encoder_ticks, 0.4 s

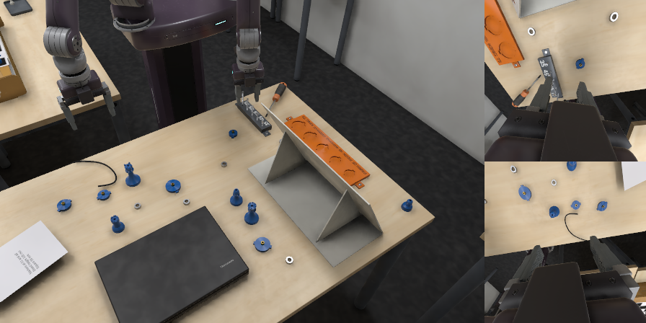R joints 43 14 34 99 0 33 -42, 325 -432 273, 0 0 -100, 0 -100 0, 94. L joints -26 48 3 122 -2 8 4, 358 46 161, -1 1 -100, -39 -92 0, 50. Torso joints 788. Base. Camera 1180 -495 942, -56 36 -75, 53 85 0
2532,2212,2431,3173,2047,2424,1564,94,1756,2598,2081,3433,2031,2135,2097,50,788,0,0,2048

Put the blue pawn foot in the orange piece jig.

2532,2212,2431,3174,2048,2425,1564,94,1663,2735,2145,3300,1950,2064,2137,50,788,0,0,2048
